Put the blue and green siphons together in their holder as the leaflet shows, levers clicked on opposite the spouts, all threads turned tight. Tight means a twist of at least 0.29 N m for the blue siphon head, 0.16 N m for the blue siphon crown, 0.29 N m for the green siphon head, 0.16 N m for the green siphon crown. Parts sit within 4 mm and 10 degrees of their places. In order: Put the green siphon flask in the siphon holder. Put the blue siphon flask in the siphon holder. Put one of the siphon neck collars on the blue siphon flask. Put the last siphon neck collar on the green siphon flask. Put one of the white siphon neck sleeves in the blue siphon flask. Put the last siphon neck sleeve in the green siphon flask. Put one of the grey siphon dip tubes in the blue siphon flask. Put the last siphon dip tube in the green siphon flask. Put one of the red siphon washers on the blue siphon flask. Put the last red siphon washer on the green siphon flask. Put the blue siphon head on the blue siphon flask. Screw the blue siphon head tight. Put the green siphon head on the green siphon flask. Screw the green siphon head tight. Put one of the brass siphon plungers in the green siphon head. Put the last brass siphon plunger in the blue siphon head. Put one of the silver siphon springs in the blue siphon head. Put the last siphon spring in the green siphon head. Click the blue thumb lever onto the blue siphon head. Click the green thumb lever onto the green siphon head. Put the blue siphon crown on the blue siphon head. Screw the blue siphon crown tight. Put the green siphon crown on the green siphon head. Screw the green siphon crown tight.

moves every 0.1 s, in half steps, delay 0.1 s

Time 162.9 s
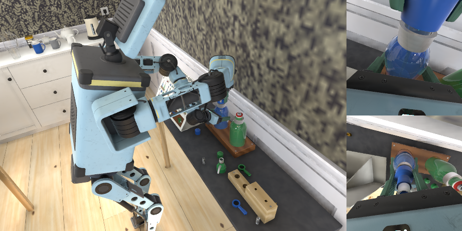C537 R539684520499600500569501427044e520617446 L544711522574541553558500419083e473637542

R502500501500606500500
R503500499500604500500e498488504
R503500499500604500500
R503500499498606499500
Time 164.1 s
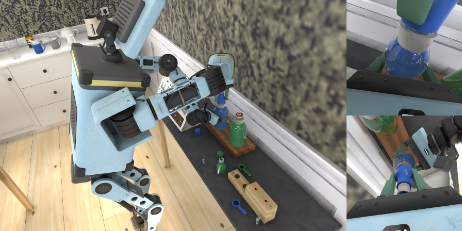C537 R539684521500600501401500488044e519612447 L544711522574540553558500419083e473637542

hold
hold
R501500498500500500540
R501500498500500500540
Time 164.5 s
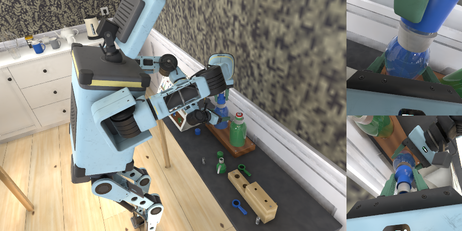C537 R539684521500600501400500494044e519612447 L544711522574540553558500419083e473637542

R500500500500498500540
R499498502500498500540
R499500502500500500533
hold
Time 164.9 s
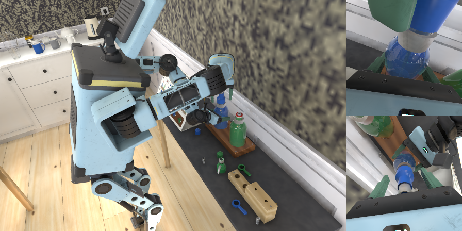C537 R539684520500600501400500493092e519612447 L544711522574540553558500419083e473637542

hold
hold
R498500499500496500500
R498500499500474500500
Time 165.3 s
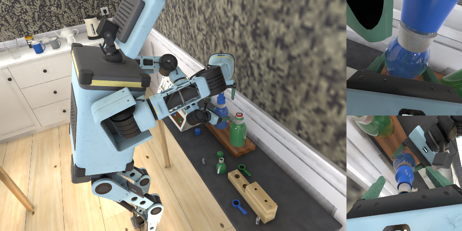C537 R539684520500600501400500493110e519612448 L544711522574540553558500419083e473637542

R500500500500446500500e500500500
R500500500500414500500
R500498500500394500500
R501500498498384499500e502510501
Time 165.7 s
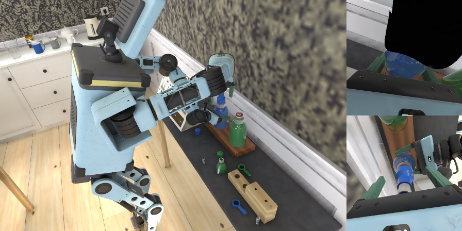C537 R539684521500600501414501448110e519613447 L544711522574540553558500419083e473637542

R500500500500382500500
R500500500500382500500
R501502498500382500500e502508496
R500500500500382500500
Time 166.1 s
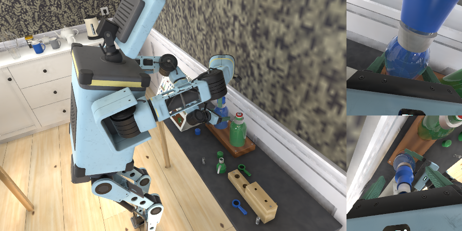C537 R539684520500600501485500401110e519615447 L544711522574540553558500419083e473637542

R500498500500382500500
R498500499498384499500e500508500
R498500499500384500500
R500500500500382500500e500504500
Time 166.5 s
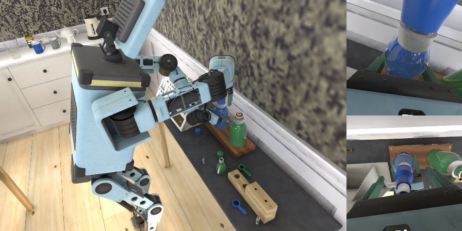C537 R539684520500600500566500425110e520617446 L544711522574540553558500419083e473637542

R501502498500382500500
R500500500500382500500
R500500500500382500500e501506503
R500500500500382500500
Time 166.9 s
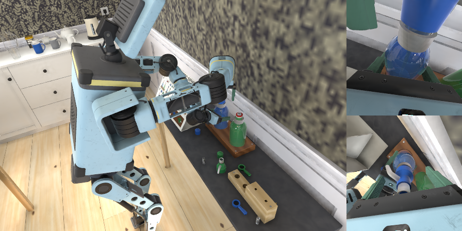C537 R539684520499600500600501503110e520619446 L544711522574540553558500419083e473637542

R500500500500382500500
R500502500500384500500e500504500
R500500500500388500500
R500498500500404500500
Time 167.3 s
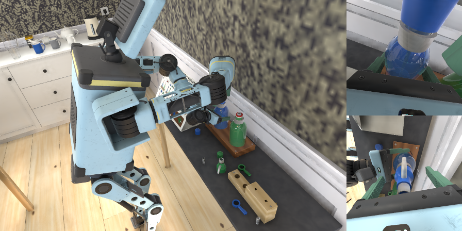C537 R539684520500600500562500578110e520620446 L544711522574540553558500419083e473637542

R500500500500428500460
R500500500501460498460
R500500500501486498460
R500500500500498500460
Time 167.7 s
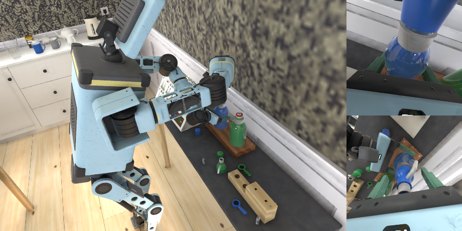C537 R539684520500600500522500597080e520621446 L544711522574540553558500419083e473637542

R500500500500500500460
R498500499500500500460
R500500500500500500460
R500500500500502500490
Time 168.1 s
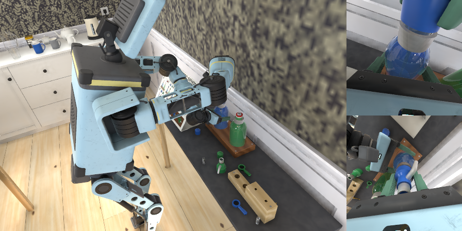C537 R539684520500600500522500598043e520621446 L544711522574540553558500419083e473637542

R500500500500506500490
R500500500500526500490e499492502
R500500500500554500500
R498500499500584500500
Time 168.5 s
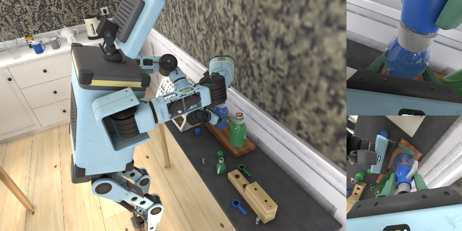C537 R539684520500600500535500594043e520621446 L544711522574541553558500419083e473637542

R500500500500606500500e499494502
R500500500500616500500
R500500500500616500500e499492502
R500500500500618500500
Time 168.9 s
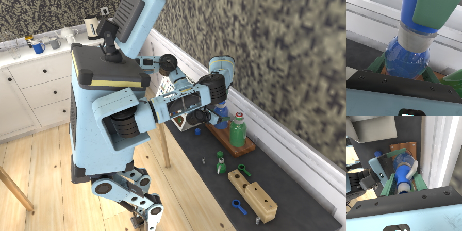C537 R539684520500600500591500542043e520620446 L544711522574541553558500419083e473637542

R500500500500620500500
R500500500500618500500e499492502
R502500501500618500500
R502500501500618500500
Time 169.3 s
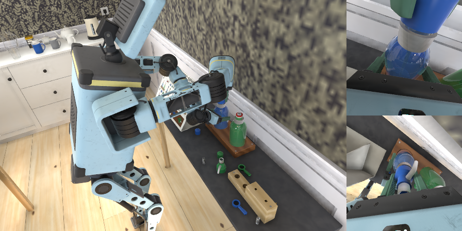C537 R539684520500600500590500457043e520618446 L544711522574541553558500419083e473637542

R502500501500618500500e497490501
R502500501500618500500
R502500501500618500500
R500500500501618498500e500488500
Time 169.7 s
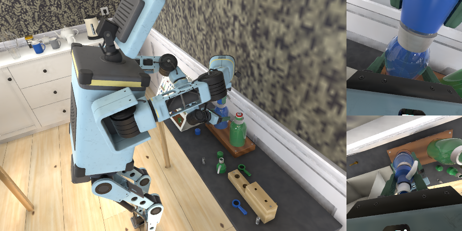C537 R539684520499600500525500403043e519617447 L544711522574541553558500419083e473637542

R503500499501618498500
R503500499500618500500e498488504
R503500499500618500500
R503500499498616499500
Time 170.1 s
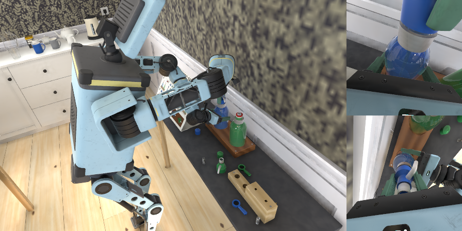C537 R539685521499600501441500419043e519615447 L544711522574541553558500419083e473637542

R501500498498614499500e496486505
R501500498498596499500
R501500498498572499500
R501500498498540499500
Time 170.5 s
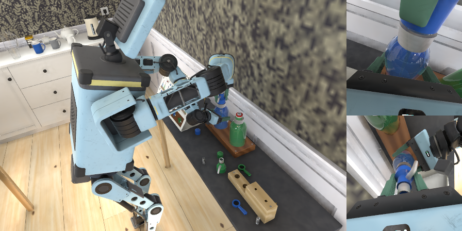C537 R539685521500600501402500482043e519612448 L544711522574540553558500419083e473637542

R501498498500514500500
hold
hold
R501500498498500499540
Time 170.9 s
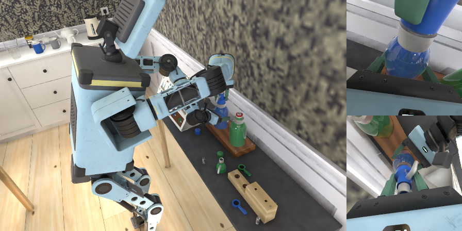C537 R539685521500600501400500494043e519612447 L544711522574540553558500419083e473637542

R501500498498500499540
R500498500500500500540
R499498502500500500540
R500500500500498500533
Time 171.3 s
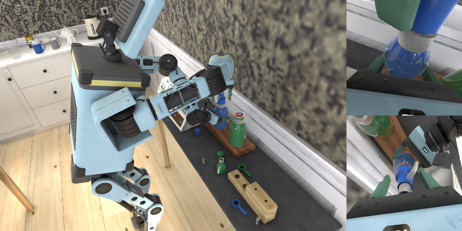C537 R539684520500600501400500494085e519612448 L544711522574540553558500419083e473637542

hold
R500500500500500500500
hold
R498500499500496500500
R498500499500476500500
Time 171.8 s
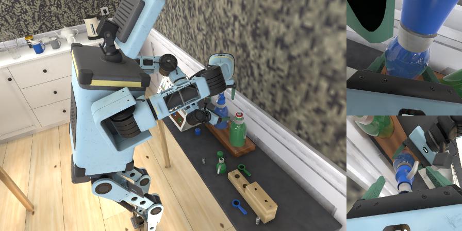C537 R539684520500600500400500494110e518612448 L544711522574540553558500419083e473637542

R500500500500450500500
R500500500500420500500e501502498
R500500500500400500500
R500500500500392500500
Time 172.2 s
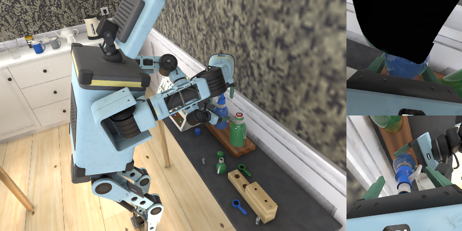C537 R539685520500600501409500459110e519613447 L544711522574540553558500419083e473637542

R501502498500390500500e503510499
R500500500500390500500
R500500500500390500500
R500502500500390500500e502510501
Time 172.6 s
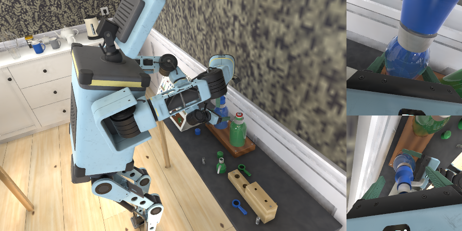C537 R539684520500600501467501406110e519615447 L544711522574540553558500419083e473637542

R500500500500390500500
R500500500500390500500
R501500498500390500500e501506498
R501500498500390500500
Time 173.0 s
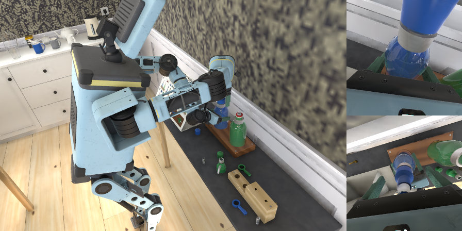C537 R539685520499600500547501412110e520618446 L544711522574540553558500419083e473637542

R500498500498392499500
R498502499498390499500e499504502
R497500501500390500500
R500500500500390500500
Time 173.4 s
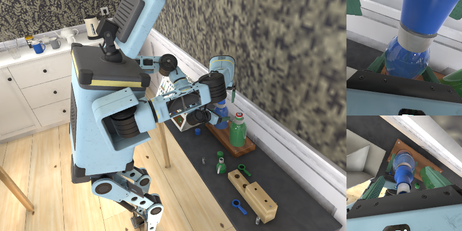C537 R539685520500600499597500474110e520619447 L544711522574540553558500419083e473637542

R501500498500388500500e501504498
R500500500500390500500
R500498500500390500500
R500502500500390500500e502504501
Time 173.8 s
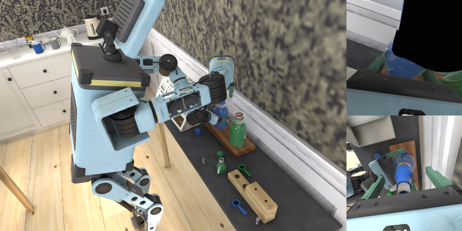C537 R539684520500600500585500553110e520620446 L544711522574540553558500419083e473637542

R500500500500390500500
R500500500500390500500
R500500500500394500500e500502500
R500500500500410500500
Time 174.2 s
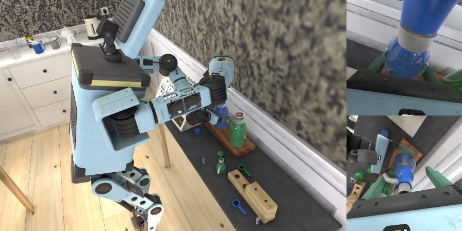C537 R539684520500600500519500598110e520621446 L544711522574540553558500419083e473637542

R500500500500432500460
R500502500500462500460
R500500500500488500460
R500498500500500500460
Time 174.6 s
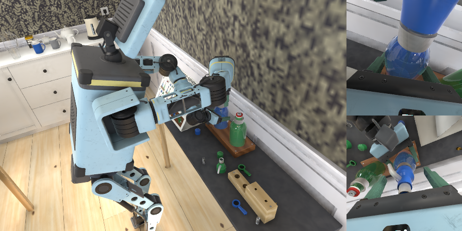C537 R539685520500600500468500595093e520622446 L544711522574540553558500419083e473637542

R500498500500500500460
R500500500500500500460
R500500500500500500460
R501500498500502500490
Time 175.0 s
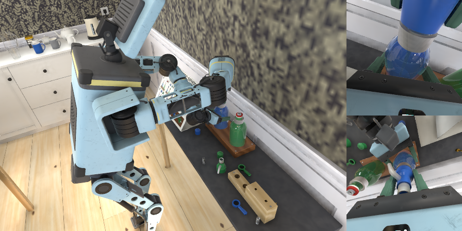C537 R539684521500600500468500595045e520621446 L544711522574540553558500419083e473637542

R501500498500506500490
R501500498500526500490
R500500500500554500500e499494502
R500500500500586500500
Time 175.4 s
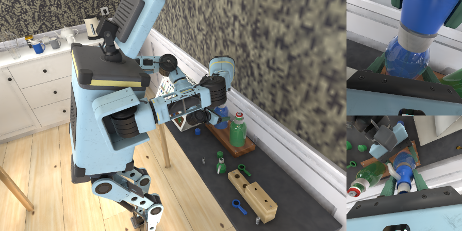C537 R539684520500600500476500597044e520622446 L544711522574540553558500419083e473637542

R500500500500606500500
R500500500500616500500e499494502
R500500500500618500500
R500500500500618500500
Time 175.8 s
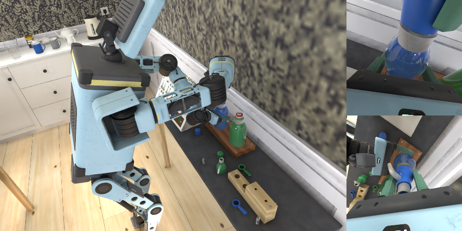C537 R539685520500600500547500588044e520621446 L544711522574541553558500419083e473637542

R500500500501618498500e500492500
R500500500501618498500
R500500500500618500500e499490502
R502500501500618500500
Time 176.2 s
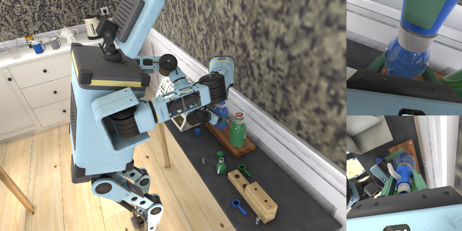C537 R539685520499600500598501520044e520620446 L544711522574541553558500419083e473637542

R502500501500618500500
R502500501500618500500e500492500
R503500499498618499500
R500500500498618499500
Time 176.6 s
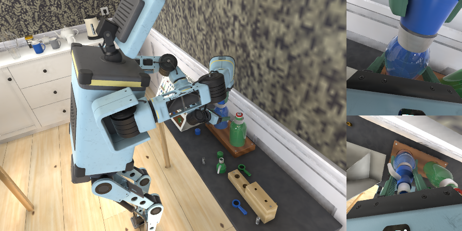C537 R539685520499600500578501437044e520618446 L544711522574541553558500419083e473637542

R503500499499618497500e497488501
R503500499499618497500
R503500499498614499500e498490505
R501500498500596500500
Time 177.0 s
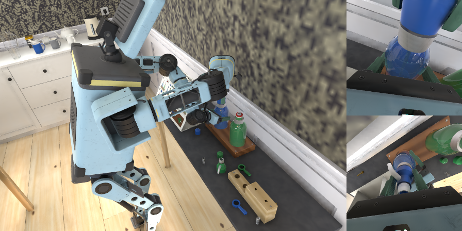C537 R539685520500600501502501400044e519616446 L544711522574541553558500419083e473637542

R501500498500574500500
R503500499500540500500
hold
hold
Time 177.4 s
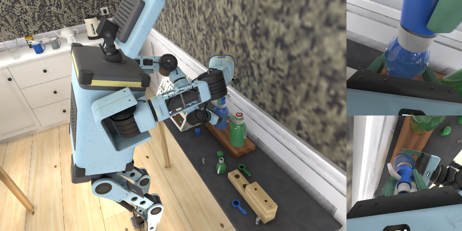C537 R539685520500600501450501413044e519616447 L544711522574541553558500419083e473637542

R500500500500500500540
R501500498500500500540
R500500500500500500540
R500500500500500500540
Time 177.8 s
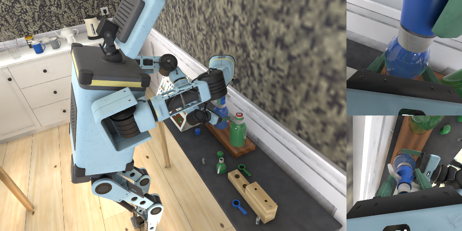C537 R539685520500600501449501414064e519616446 L544711522574541553558500419083e473637542

R500500500500498500531
hold
hold
hold
